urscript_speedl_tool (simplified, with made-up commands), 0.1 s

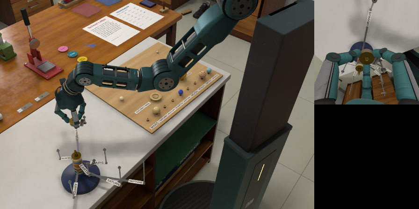R -294 951 913, -1 100 1, 100 1 -10, 30, tips 0 -23 152, 20 12 152, -20 12 152. Base. Camera 1167, 1 69 73, 100 -2 0

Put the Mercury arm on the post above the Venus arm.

speedl(in_tool([-0.195, 0.040, 0.016, 0.04, -0.02, -0.33]), a=5)
rq_move(229)
set_thumb([0.000, 0.000, 0.000])
set_index([0.000, 0.000, 0.000])
set_middle([0.000, 0.000, 0.000])
set_base([0.000, 0.000, 0.00])
